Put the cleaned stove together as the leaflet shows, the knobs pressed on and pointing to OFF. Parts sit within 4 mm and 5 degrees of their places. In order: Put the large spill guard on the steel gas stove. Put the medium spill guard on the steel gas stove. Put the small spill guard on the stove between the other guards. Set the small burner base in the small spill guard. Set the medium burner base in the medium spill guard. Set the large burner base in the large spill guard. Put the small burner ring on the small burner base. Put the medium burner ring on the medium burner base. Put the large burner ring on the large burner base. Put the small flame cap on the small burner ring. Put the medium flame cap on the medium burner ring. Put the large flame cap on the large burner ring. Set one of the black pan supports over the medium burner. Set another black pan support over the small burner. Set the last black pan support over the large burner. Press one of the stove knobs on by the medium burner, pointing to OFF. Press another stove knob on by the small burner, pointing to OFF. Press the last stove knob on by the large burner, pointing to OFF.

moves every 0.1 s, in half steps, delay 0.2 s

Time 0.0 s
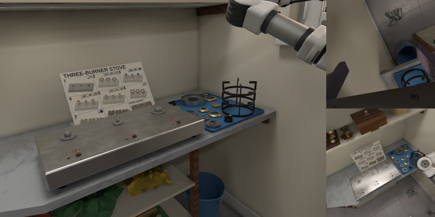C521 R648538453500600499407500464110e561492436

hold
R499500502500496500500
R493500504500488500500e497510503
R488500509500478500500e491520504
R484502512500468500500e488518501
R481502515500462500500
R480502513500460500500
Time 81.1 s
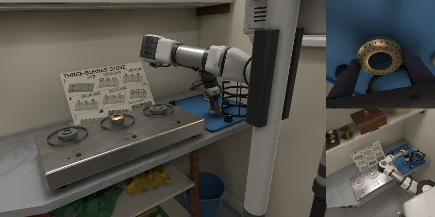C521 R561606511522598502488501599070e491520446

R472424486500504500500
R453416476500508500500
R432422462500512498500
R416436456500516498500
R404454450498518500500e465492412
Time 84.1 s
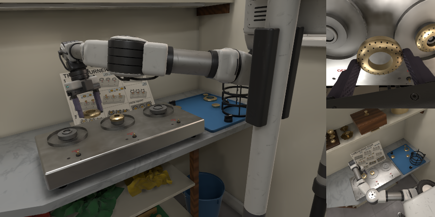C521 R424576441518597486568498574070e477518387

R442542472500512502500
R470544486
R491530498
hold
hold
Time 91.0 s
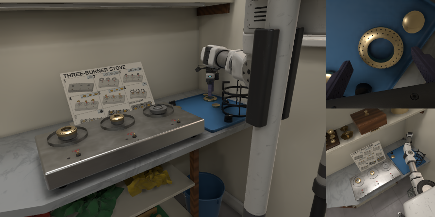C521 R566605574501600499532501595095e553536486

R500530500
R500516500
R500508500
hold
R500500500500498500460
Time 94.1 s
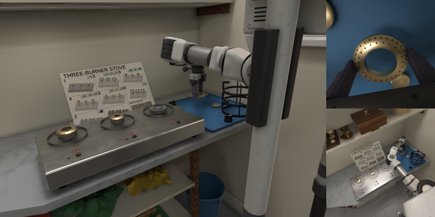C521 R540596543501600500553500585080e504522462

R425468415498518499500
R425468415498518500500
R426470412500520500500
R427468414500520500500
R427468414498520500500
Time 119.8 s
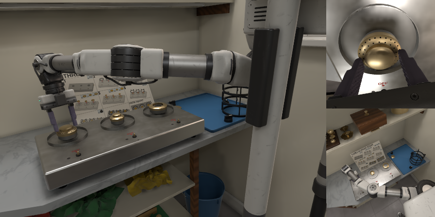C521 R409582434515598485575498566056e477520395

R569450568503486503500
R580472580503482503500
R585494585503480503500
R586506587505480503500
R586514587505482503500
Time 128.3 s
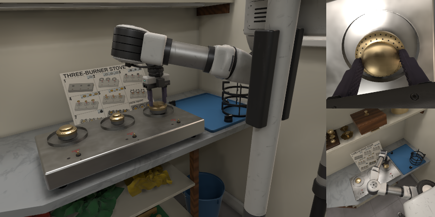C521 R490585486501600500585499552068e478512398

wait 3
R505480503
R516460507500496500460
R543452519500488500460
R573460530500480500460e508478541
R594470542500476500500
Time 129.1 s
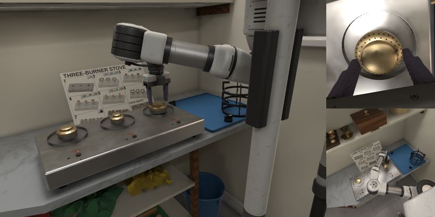C521 R492580487501600500584499554068e479508399

R601478544500474500500
R603480544500472500472
R603480544500472500500
R603482546500472500500e516508578
R603482546500472498500e519514582
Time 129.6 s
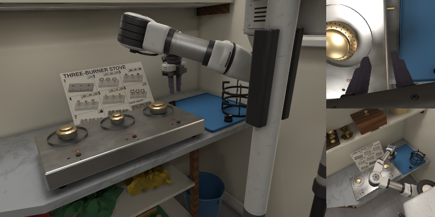C521 R516573497501600500570499571028e483502416

R603482544500472498500e527504582
R601480544500472500500
R603482544502472500500e539498581
R601482546502472500500e542512585
R601482544500472500500e548510583
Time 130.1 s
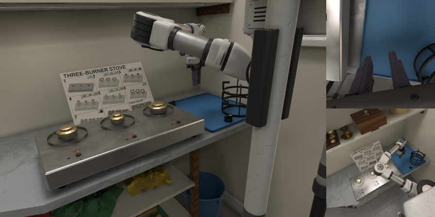C521 R541568508501600499551500586027e491502436

R601482544500474500500
R600486542500474500500
R591496540500476500500
R564512528500482500500
R537524516502490500500
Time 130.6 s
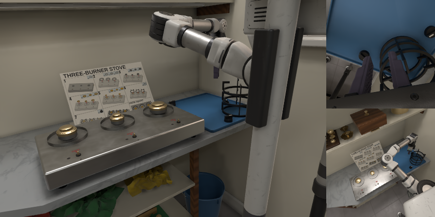C521 R564565518501600499532501595027e502502453

R512520506
hold
hold
R500500500
hold
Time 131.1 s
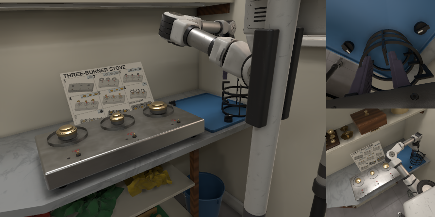C521 R573568522501600499523500597027e508503459

R501510504
R504526509498498500500
R507540511498496500500
R504548507
R502548501
R500544498
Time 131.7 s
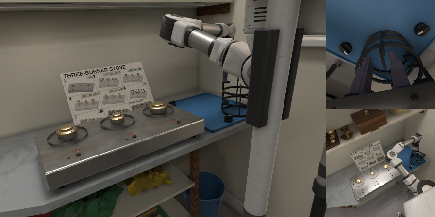C521 R574573523500600499522501598027e509506462

R500532500
hold
hold
hold
R500500500500500500474
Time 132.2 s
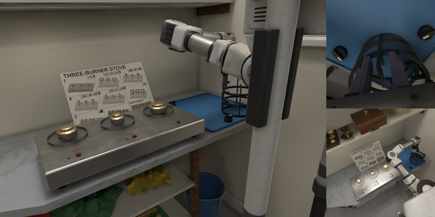C521 R574581523501600499522501598027e509509463

hold
hold
hold
hold
hold
R500494498
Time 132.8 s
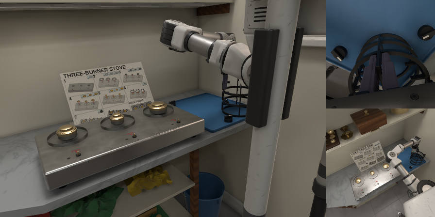C521 R574581523501600499522501598005e509509463

R500486498
R500480500
R500478502
R500480500
hold
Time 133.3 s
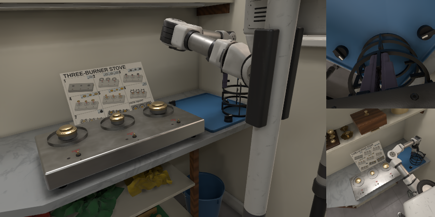C521 R574579523500600499522501598005e509508462

hold
R502498500499500496500
hold
R500498500
R498496499
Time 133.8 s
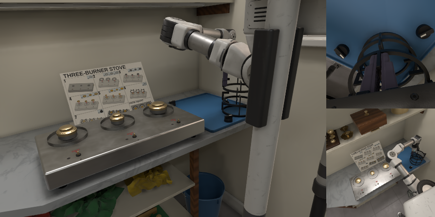C521 R574577523501600498522501598005e509507462

R483490490500496500500
R464482476500490500500
R437482459500482498500
R416486446500478498500
R403492436500474498500e432490411
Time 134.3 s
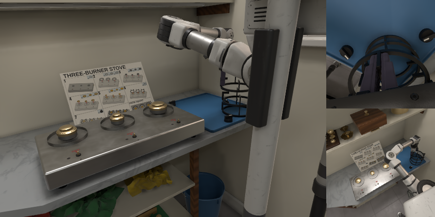C521 R567575519501600499516501599005e504505456

R401494435500474498500e435492404
R401494435500474498500e442494401
R399494435500474498500e449494397
R399496435498474499500
R399494435498474500500
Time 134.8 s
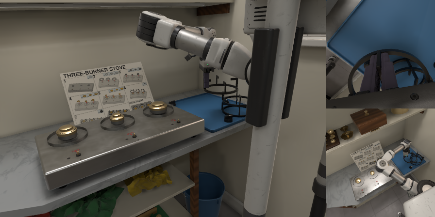C521 R542574503501600500493501600005e489502432

R401496435500474500500
R401494435500472500500
R401494435500472498500
R401494437500474498500
R399496437500474498500e494506403
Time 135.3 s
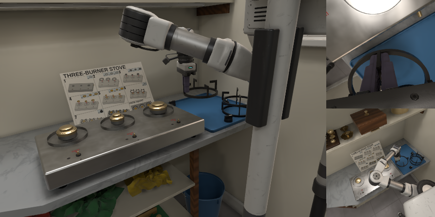C521 R517573487501600499470501595005e482500406

R399496437500474500500e499508408
R399494437500474500500e504506413
R401494437500474500500e508504418
R401494437500472500500e511502424
R401496435500474500500e513504431
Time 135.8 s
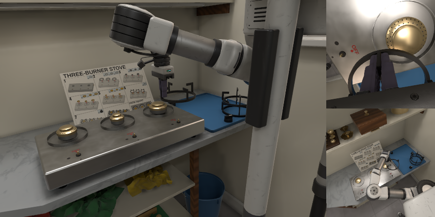C521 R492572472501600500450501586005e482501383

R399496437500474500500e512508438
R399494437500474498500
R401494437500472498500
R401494435502474500500
R401494437502474501500
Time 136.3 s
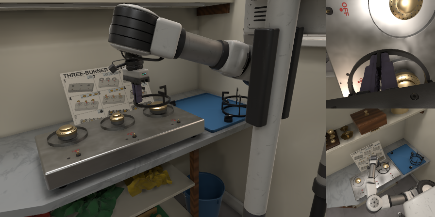C521 R467571456502600499431502572005e485503369

R399494437500474500500
R399494437500474500500
R399494437500474500500
R399494435502474500500
R401496437502472500500
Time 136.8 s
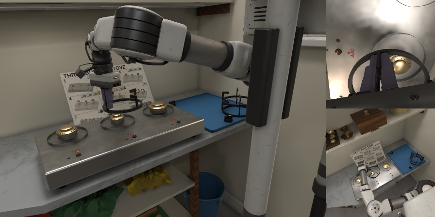C521 R442570440502600500416501555005e487505363

R399496437500472502500
R399496437500474502500
R399500437500474500500
R404512440502476500500
R423540452500480500500
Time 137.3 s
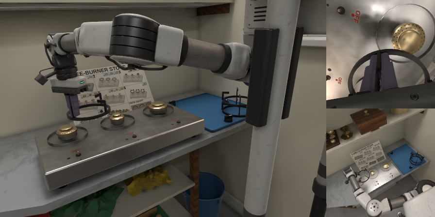C521 R416570424502600500406502534005e484509366

R445564468500486502500
R472570486
R489556496
R501530504
R503510503502500500500
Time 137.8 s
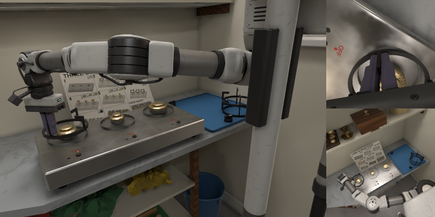C521 R404584417501600500403502524005e481518371

hold
hold
R500496502502500501500
hold
R500496500
R500498500
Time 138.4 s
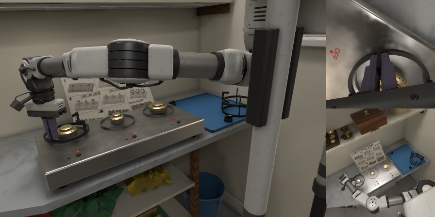C521 R404585417501600500403501524005e481518370

R500500500
R498504500504500499500
R498508500
R500510500
R500510502
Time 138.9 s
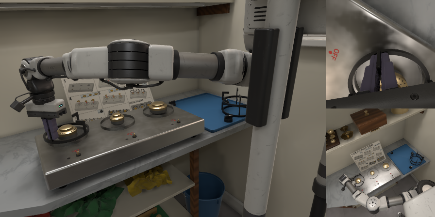C521 R404586417501600501403501524005e481519370

R500510500
R500510500
R502510500
R502510501500500500515
hold
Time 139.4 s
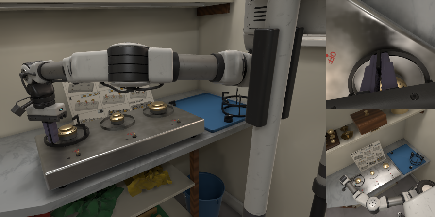C521 R404589417501600501403501524005e480520370

hold
hold
hold
hold
hold
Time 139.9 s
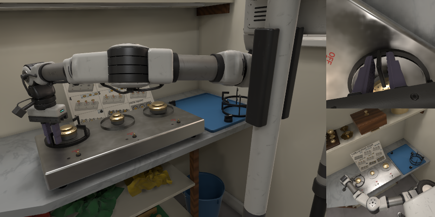C521 R404590417501600501403501524020e480521370

hold
R500476500
R502452501
R517428510500504500500e508466492
R540428523500510500506e510462483
R570448543500518500500e516464472
R591476555500524498500
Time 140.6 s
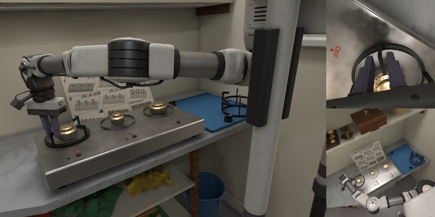C521 R406580419501600501403501525020e482515369

R601496565500526498500
R602500567500526498500
R604504566500528500500
R604502566502528500500
R603502564501528498500
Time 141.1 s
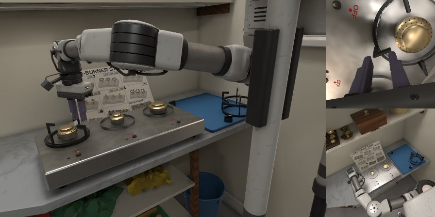C521 R429575433501600500410501544026e486509363

R603502564500526498500
R604502566500526498500
R604500566500526500500e493496522
R604502566501528498500
R601504565500528498500
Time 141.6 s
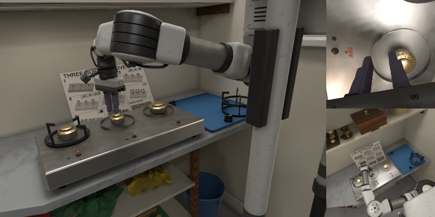C521 R455575449501600500423501564026e485505365

R601502565500528498500
R601500565500526500500
R603500564502526500500
R601502565500526500500
R601502565500528498500
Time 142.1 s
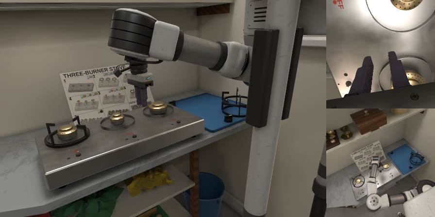C521 R481576465501600500440501580026e483504377

R602502567500528498500
R603502564502526500500e493502584
R603500564500526500500e497502593
R601500565500526500500e502502596
R602502567500526500500e507504601
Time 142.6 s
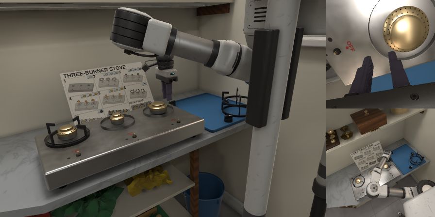C521 R506576480501600499460501592026e481503398

R601502565502526500500
R601502565501528498500
R601500565500528498500
R601502565500528500500
R603502564500526500500
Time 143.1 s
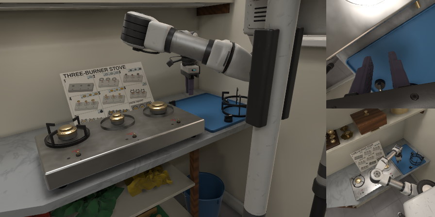C521 R529576495501600499480501598026e483504419

R601502565502526500500
R602500567502526500500
R601502565500526500500
R599506563500526500500
R592514559500524500500e564526582
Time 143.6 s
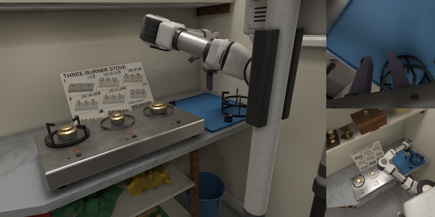C521 R557577513501600499506501600026e498505450

R565524542502518500500
R538530522502510500500
R512522509
hold
hold
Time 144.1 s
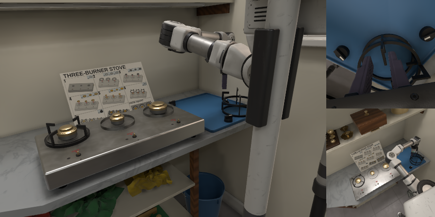C521 R573581523500600498521502598026e508510462

hold
R500516500
R500532500
R500546500502502500500
R498546500
R500542500
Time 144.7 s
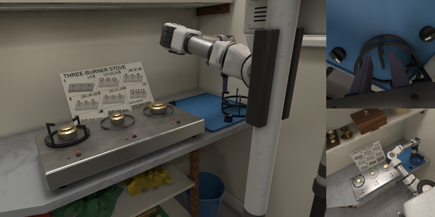C521 R574586523501600499521501598026e508513463

R500536500
R500522500
hold
hold
R500500500500500500474
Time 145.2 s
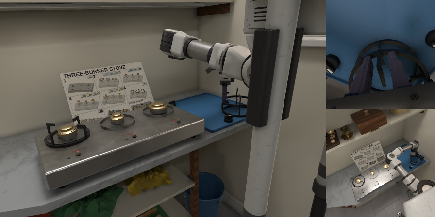C521 R574595523501600500522500598026e508517464

R500500500
hold
hold
hold
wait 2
R500500500500500500500
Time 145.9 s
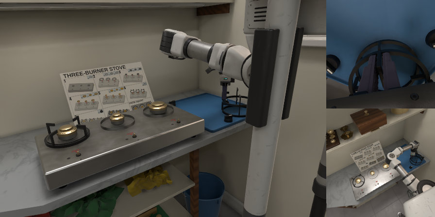C521 R574595523501600500522500598005e508517464

R500498500
R500492500
R500482500
R500476500
R500478500
R500484500
R502492500499500496500
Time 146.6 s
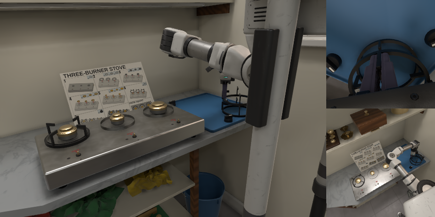C521 R574592523500600499522501598005e508515464

hold
hold
hold
R496476499
R487452495
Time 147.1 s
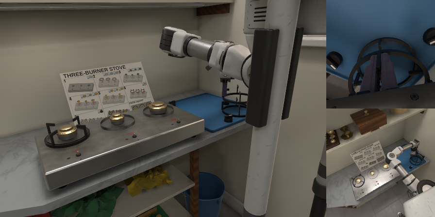C521 R574591523501600499522501598005e508515463

R463432484
R438430473
R414440465
R402458457
R397474454
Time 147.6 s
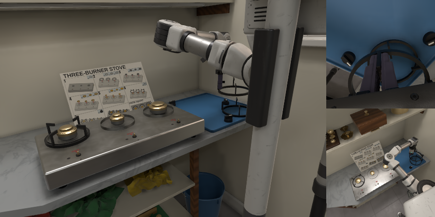C521 R565578520501600499522500598005e504509457

R395484453e446498416
R393490453e450504415
R393494453e455506414
R393492455e462504414
R393494453
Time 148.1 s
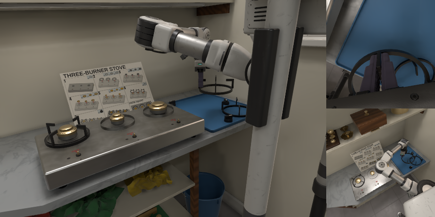C521 R536573507501600500522500598005e487506432

R393494453
R393494453
R395494455
R393494455
R393494453
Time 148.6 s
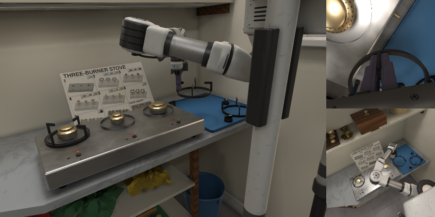C521 R509572496502600500522500598005e480507411

R393492453
R393494453
R393494455498502500500e496514449
R393494455
R395494455
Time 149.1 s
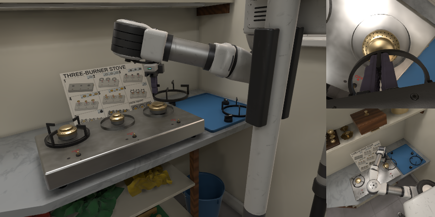C521 R482571485502600500523500597005e479509395

R393494453
R393494453
R393492455
R395494455
R395500455
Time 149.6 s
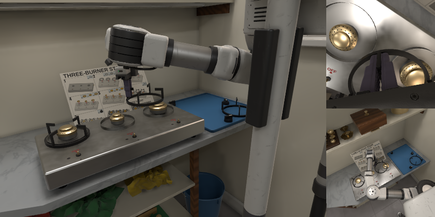C521 R455570474501600500523500597005e479512387

R397514456
R418542464
R443566476
R473568488
R491554496500500498500
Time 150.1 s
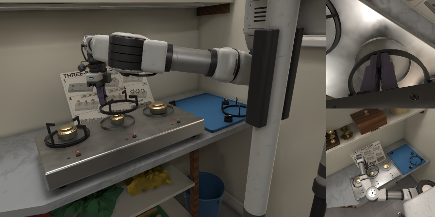C521 R433577464501600500523500597005e478517386

R502528500
R502510501
hold
hold
hold
hold
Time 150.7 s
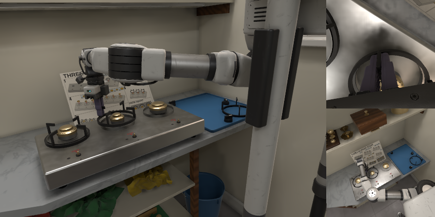C521 R432585464501600500523500597005e477521386

R502500500
R502506501
R502510500502502500500
R502510500
R501510498500500498500
R502510500
R500510500
